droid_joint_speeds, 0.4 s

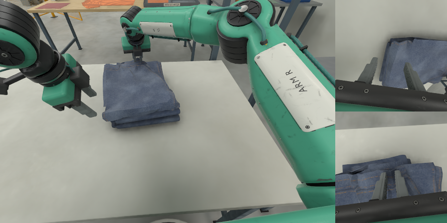R joints 109 -3 -119 49 -75 59 45, 826 50 913, 47 7 -88, 11 -99 -2, 16. L joints 134 50 -112 131 105 -69 -8, 458 160 978, 30 -17 -94, 95 10 29, 55. Torso joints 465. Base. Head -7 46. Camera 135 -8 1257, 69 -8 -72, -12 -99 0

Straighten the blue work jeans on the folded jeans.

[-0.03, 0.00, -0.02, 0.02, -0.02, -0.03, 0.02, 0.85, 0.00, 0.00, 0.00, 0.00, 0.00, 0.00, 0.00, 0.50, 0.000, 0.000, 0.000, 0.000, 0.00, 0.00]
